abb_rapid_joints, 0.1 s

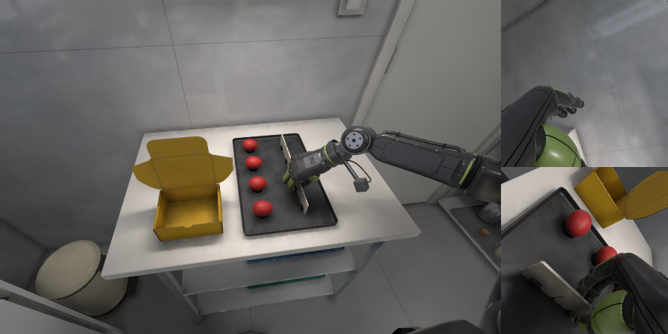R joints 65 64 -79 97 105 -48 -69, 483 -253 853, 26 -2 -97, 10 100 0, 12, tips 15 34 125, 23 62 125, 6 61 125, -10 40 66, -22 39 60. L joints 3 37 86 127 93 -97 93, 272 465 1202, 72 -68 11, -68 -67 31, 96, tips 15 12 123, 21 -106 124, 4 -106 125, -13 -107 122, -28 -104 102. Torso joints 405. Base. Head -13 46. Camera 99 -18 1375, 68 -16 -72, -23 -97 0
T_ROB_R: MoveAbsJ [65.1,64.0,-79.1,97.1,105.0,-48.0,-68.8], vmax, fine, tool0;
T_ROB_R: g_MoveTo 12.1;
T_ROB_R: Set_thumb [14.8,34.5,124.7];
T_ROB_R: Set_index [23.5,62.2,125.5];
T_ROB_R: Set_middle [6.1,60.9,125.5];
T_ROB_R: Set_ring [-9.9,39.9,66.3];
T_ROB_R: Set_little [-21.6,39.1,59.6];
T_ROB_L: MoveAbsJ [3.2,36.9,85.7,127.5,93.0,-97.1,93.0], vmax, fine, tool0;
T_ROB_L: g_MoveTo 96.0;
T_ROB_L: Set_thumb [15.0,12.0,123.1];
T_ROB_L: Set_index [21.1,-105.6,124.2];
T_ROB_L: Set_middle [3.9,-106.2,125.3];
T_ROB_L: Set_ring [-12.6,-106.9,121.5];
T_ROB_L: Set_little [-28.1,-104.4,102.2];
Set_torso [405.2];
Set_base [0.0,0.0,0.0];
Set_head [-13.2,46.0];

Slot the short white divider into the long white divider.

T_ROB_R: g_MoveTo 2.8;
T_ROB_R: Set_thumb [14.8,38.9,124.8];
T_ROB_R: Set_index [23.5,57.2,125.5];
T_ROB_R: Set_middle [6.0,55.9,125.5];
T_ROB_R: Set_ring [-10.2,40.0,66.6];
T_ROB_R: Set_little [-21.2,39.2,60.0];
Set_base [0.0,0.1,0.0];
